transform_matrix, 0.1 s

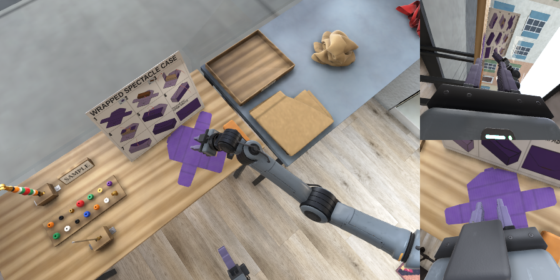R 832 -340 913, 64 8 -77, 12 -99 0, 30. L 565 -10 856, 83 -56 0, 0 0 100, 35. Base. Camera 652 -85 1872, 13 -29 -95, -91 -42 0
right matrix: 0.760 0.119 0.639 0.832 0.091 -0.993 0.076 -0.340 0.643 0.000 -0.766 0.913; gripper: 0.030
left matrix: 0.557 0.005 0.830 0.565 0.830 -0.001 -0.557 -0.010 -0.002 1.000 -0.004 0.856; gripper: 0.035
base: 0.000 0.000 0.000

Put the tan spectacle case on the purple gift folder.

right matrix: 0.760 0.119 0.639 0.832 0.091 -0.993 0.076 -0.340 0.643 0.000 -0.766 0.900
left matrix: 0.557 0.004 0.830 0.565 0.830 -0.001 -0.557 -0.010 -0.002 1.000 -0.004 0.842
